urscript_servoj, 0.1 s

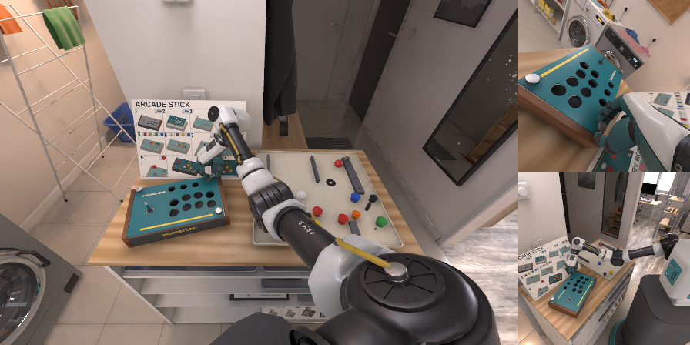R joints 53 15 61 47 -101 -67, 602 -268 75, -1 -1 -100, 35 94 -1, 18, tips 15 30 124, 24 63 126, 6 63 125, -10 40 66, -21 39 60. Torso joints 364. Base. Head -38 42. Camera 72 -56 611, 57 -45 -69, -61 -79 2
servoj([0.9217, 0.2683, 1.0567, 0.8142, -1.7658, -1.1676])
rq_move(207)
set_thumb([0.015, 0.030, 0.124])
set_index([0.024, 0.063, 0.126])
set_middle([0.006, 0.063, 0.125])
set_ring([-0.010, 0.040, 0.066])
set_little([-0.021, 0.039, 0.060])
set_torso([0.364])
set_base([0.000, 0.000, 0.0000])
set_head([-0.6618, 0.7331])

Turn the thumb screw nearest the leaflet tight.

servoj([0.8848, 0.2756, 1.1222, 0.8175, -1.7433, -1.0907])
rq_move(220)
set_thumb([0.015, 0.032, 0.124])
set_index([0.024, 0.059, 0.125])
set_middle([0.006, 0.064, 0.125])
set_base([0.000, 0.000, 0.0001])
set_head([-0.6608, 0.7329])
